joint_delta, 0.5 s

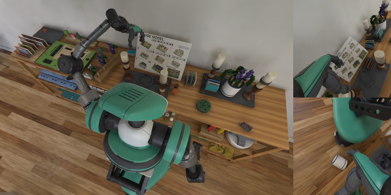R joints -10 32 -9 73 41 -50 -116, 224 -418 385, 19 -50 -85, -29 80 -53, 96, tips 15 -35 107, 21 129 108, 4 130 109, -12 130 106, -30 123 86. L joints 146 51 -88 94 106 -89 25, 493 171 1218, 0 0 -100, -92 40 0, 64, tips 14 -7 125, 24 -86 126, 7 -86 125, -10 -40 66, -21 -39 60. Torso joints 174. Base. Camera -129 -150 1815, 45 20 -87, 36 -93 -2

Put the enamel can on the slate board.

R502500500498501500498500t500500500i500500500m500499501r500500500l500502499 L500498500498500500500501t500500500i500500500m500500500r500500500l500500500 B500468500
